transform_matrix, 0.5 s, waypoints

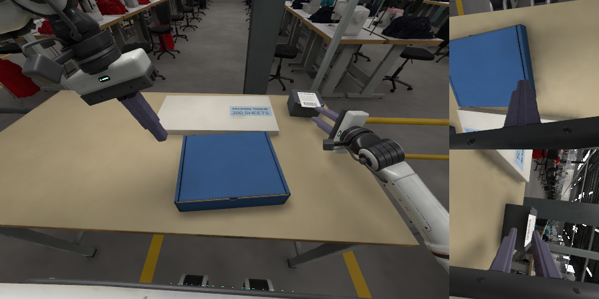R 650 -316 903, 96 13 -26, 26 -2 96, 28. L 417 170 997, 3 -26 -97, -10 96 -26, 0. Base. Head 3 49. Camera 148 4 1258, 66 3 -75, 5 -100 0
right matrix: -0.117 0.262 0.958 0.650 0.992 -0.025 0.128 -0.316 0.057 0.965 -0.257 0.903; gripper: 0.028
left matrix: -0.994 -0.102 0.032 0.417 -0.107 0.960 -0.260 0.170 -0.004 -0.262 -0.965 0.997; gripper: 0.000
base: 0.000 0.000 0.000
head: 0.050 0.850

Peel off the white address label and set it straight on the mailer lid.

right matrix: -0.117 0.263 0.958 0.710 0.992 -0.025 0.128 -0.317 0.057 0.965 -0.257 0.897; gripper: 0.025
left matrix: -0.994 -0.101 0.032 0.417 -0.105 0.960 -0.259 0.170 -0.005 -0.261 -0.965 0.997
head: 0.052 0.850
